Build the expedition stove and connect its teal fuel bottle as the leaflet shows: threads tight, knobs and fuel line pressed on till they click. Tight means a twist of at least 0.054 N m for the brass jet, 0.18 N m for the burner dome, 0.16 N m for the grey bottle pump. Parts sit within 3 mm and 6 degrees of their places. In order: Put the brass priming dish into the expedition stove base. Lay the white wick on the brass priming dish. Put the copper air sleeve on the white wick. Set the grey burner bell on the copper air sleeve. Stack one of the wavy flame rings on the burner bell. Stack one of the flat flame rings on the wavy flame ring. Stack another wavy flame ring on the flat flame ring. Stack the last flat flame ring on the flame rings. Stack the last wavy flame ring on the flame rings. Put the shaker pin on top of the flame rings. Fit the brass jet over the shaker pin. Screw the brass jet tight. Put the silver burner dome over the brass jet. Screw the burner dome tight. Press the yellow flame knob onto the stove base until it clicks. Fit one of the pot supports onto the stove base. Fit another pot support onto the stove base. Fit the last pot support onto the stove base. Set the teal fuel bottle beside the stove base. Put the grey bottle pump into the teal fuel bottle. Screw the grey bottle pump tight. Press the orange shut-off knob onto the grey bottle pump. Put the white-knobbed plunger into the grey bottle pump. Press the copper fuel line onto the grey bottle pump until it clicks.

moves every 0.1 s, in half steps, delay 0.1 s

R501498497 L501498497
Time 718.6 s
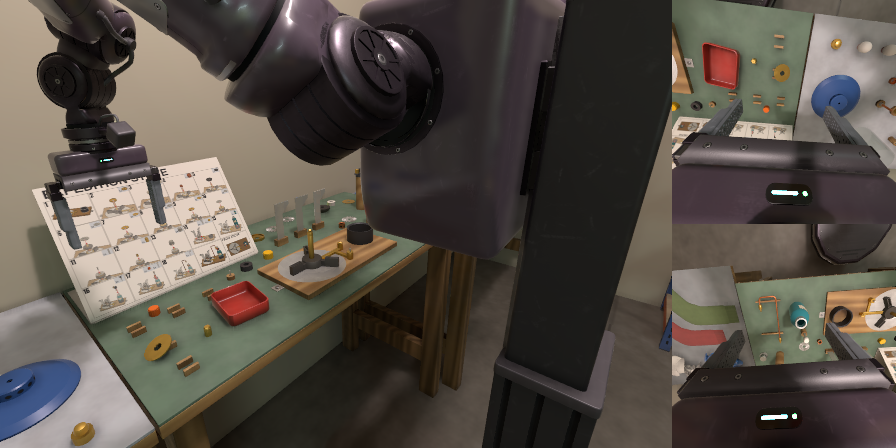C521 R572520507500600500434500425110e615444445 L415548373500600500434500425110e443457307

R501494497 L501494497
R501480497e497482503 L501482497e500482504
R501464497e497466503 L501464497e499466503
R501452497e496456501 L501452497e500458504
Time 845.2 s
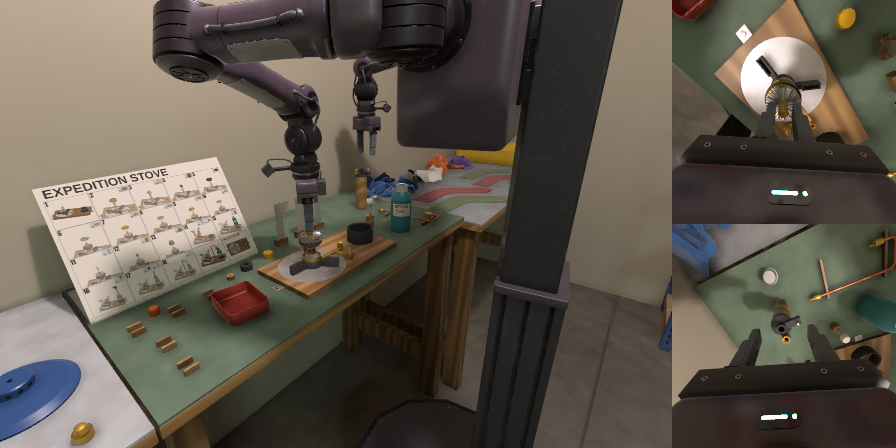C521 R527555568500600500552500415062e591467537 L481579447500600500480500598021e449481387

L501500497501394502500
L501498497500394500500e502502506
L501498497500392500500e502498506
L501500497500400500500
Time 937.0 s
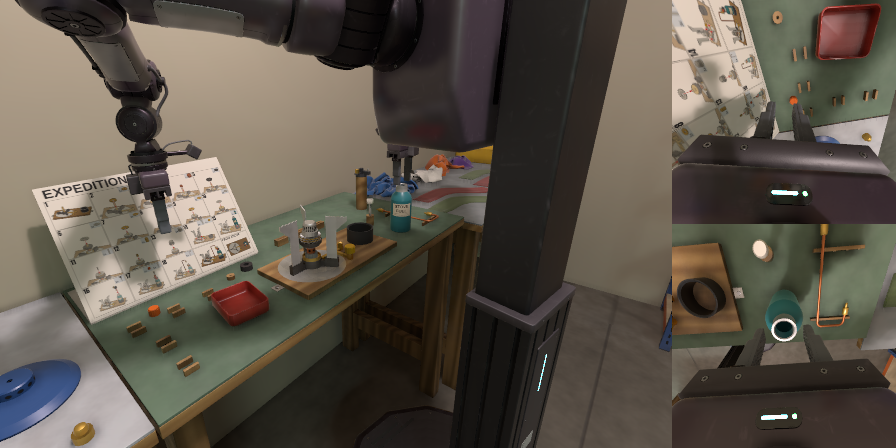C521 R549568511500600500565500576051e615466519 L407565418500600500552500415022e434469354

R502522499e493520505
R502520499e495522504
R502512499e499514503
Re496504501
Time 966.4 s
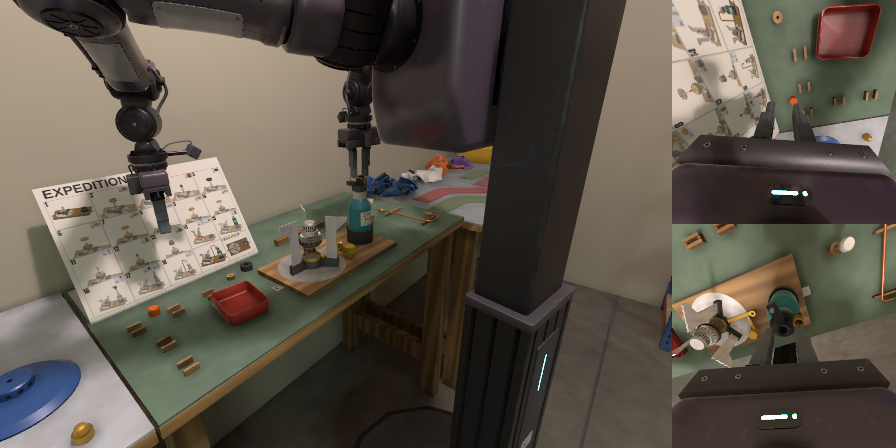C521 R515556485500600500577500563028e572450515 L407565418500600500552500415022e434469354

R504500499500398500500e491478486
R504498499500400500500
R502498499500400500500
R502498499500398500500e491478486
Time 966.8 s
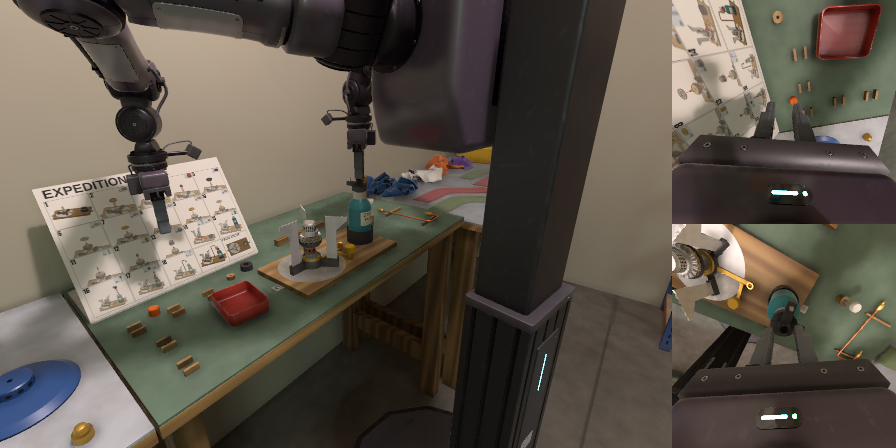C521 R515556485500600500510500600028e571446512 L407565418500600500552500415022e434469354

R504500500500398500500
R503500501500406500500
R502498499498442501500
hold
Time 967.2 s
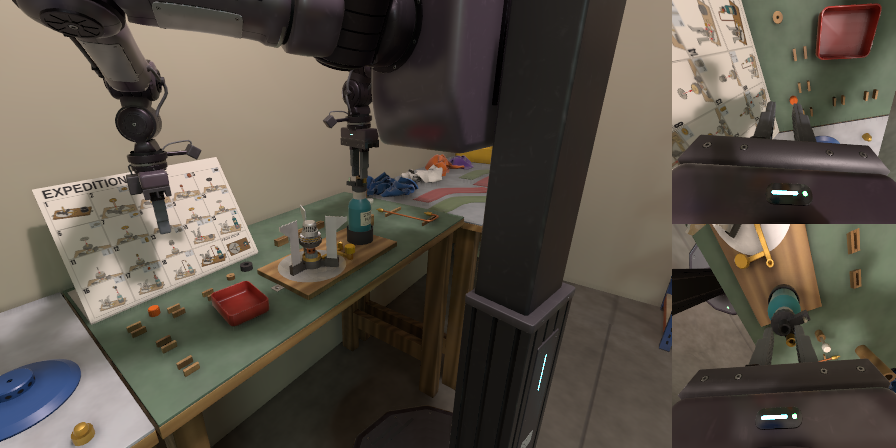C521 R515556485501600500438500579028e569441509 L407565418500600500552500415022e434469354

R504500500
R504500500
hold
hold
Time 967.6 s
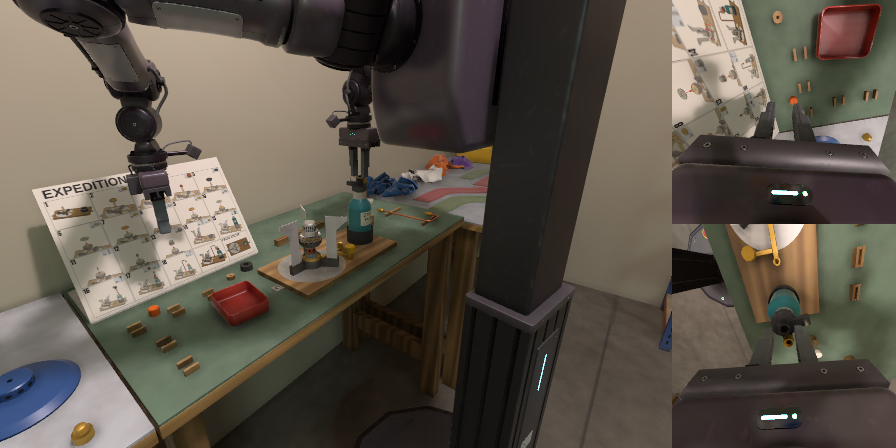C521 R515556485500600500432500573028e570441509 L407565418500600500552500415022e434469354

R502514499
R501524497501498502472e480510497
R504518499e483506496
Re496504500
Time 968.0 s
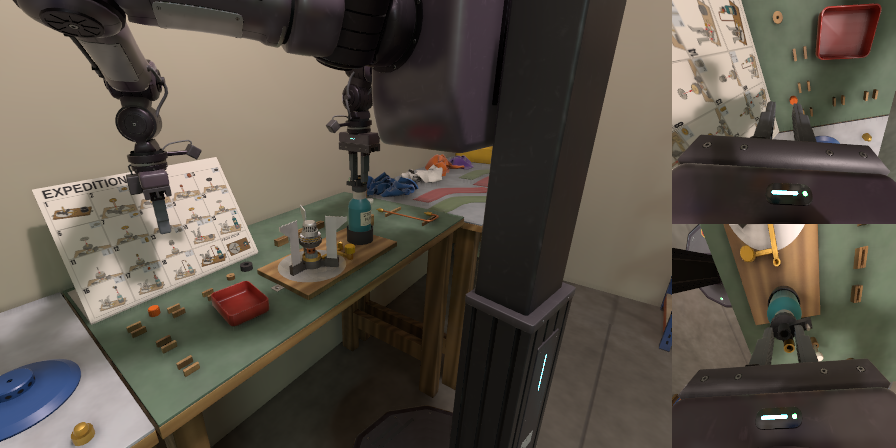C521 R514559485500600500431500573028e568442509 L407565418500600500552500415022e434469354

hold
hold
R502498499
hold
R502502499
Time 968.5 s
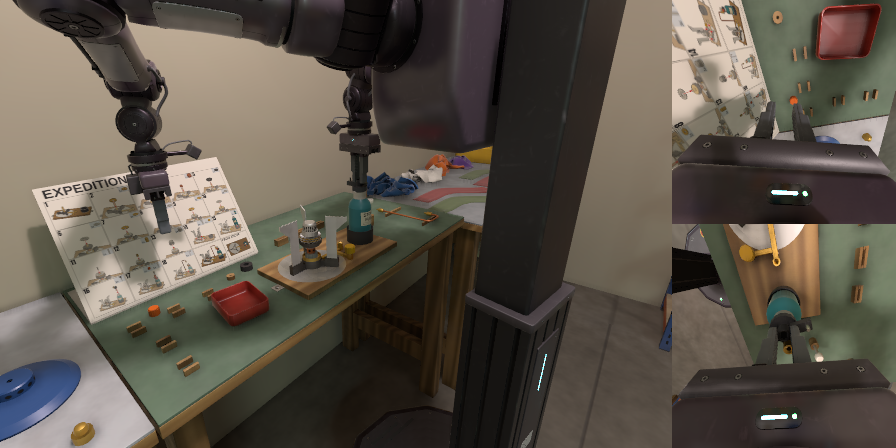C521 R515560485500600500432500573017e568442509 L407565418500600500552500415022e434469354

R502506499500508500500
R504506499500544500500
R504506500500582500500
R504506500500600500500
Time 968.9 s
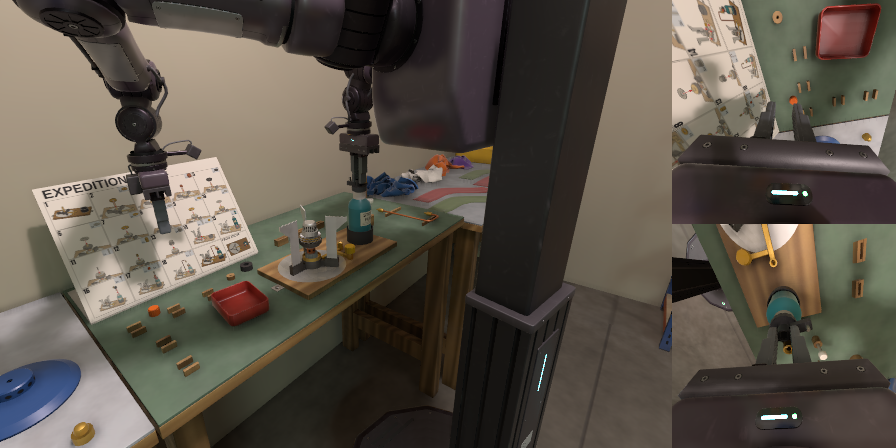C521 R514560485500600500443500582017e568443510 L407565418500600500552500415022e434469354

R504506500500604500500e504528516
R504506499500602500500
R504506499500602500500
R504506500500602500500e502526512
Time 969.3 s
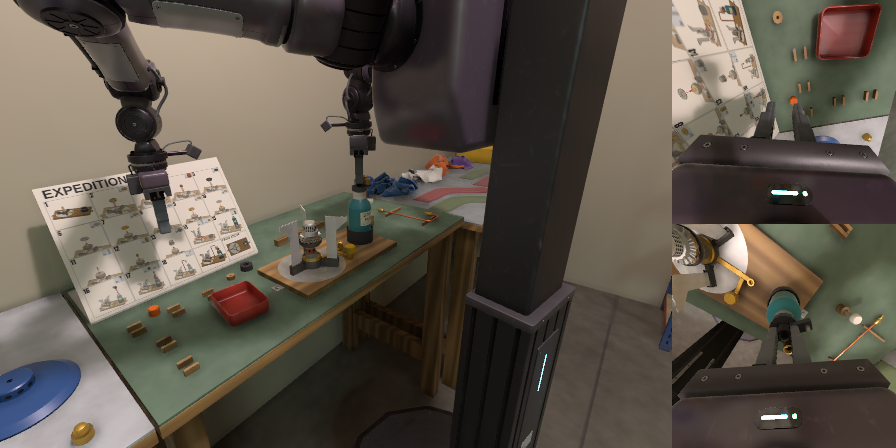C521 R514560485500600500516500599017e570449513 L407565418500600500552500415022e434469354

R504506500500604500500
R504506499500604500500
R504506499500604500500e504528511
R504506500498604501500
